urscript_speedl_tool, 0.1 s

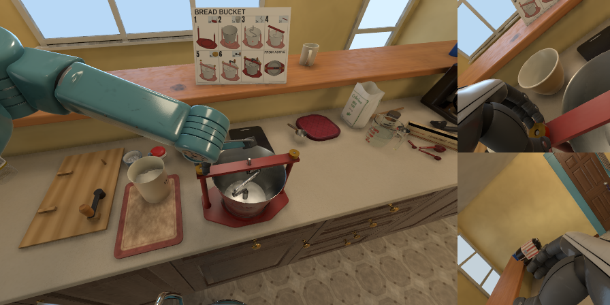R 483 60 355, 8 14 99, 100 0 -8, 40, tips 15 19 124, 21 74 125, 4 74 125. L -70 373 311, 1 100 0, 45 0 -89, 21, tips 16 -30 123, 23 -65 125, 6 -67 125. Base. Head 5 46. Camera 590, 0 72 70, 100 0 0

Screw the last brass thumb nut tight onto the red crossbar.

speedl(in_tool([0.000, 0.000, 0.000, 0.00, 0.00, 0.00]), a=5) # right
rq_move(148) # right
set_thumb([0.000, 0.000, 0.000]) # right
set_index([0.000, 0.000, 0.000]) # right
set_middle([0.000, 0.000, 0.000]) # right
speedl(in_tool([-0.009, 0.002, 0.004, -0.08, -0.06, 1.92]), a=5) # left
rq_move(240) # left
set_thumb([0.004, -0.020, -0.012]) # left
set_index([-0.002, 0.015, -0.002]) # left
set_middle([-0.002, 0.014, -0.011]) # left
set_base([0.000, 0.000, 0.00])
set_head([0.00, 0.00])
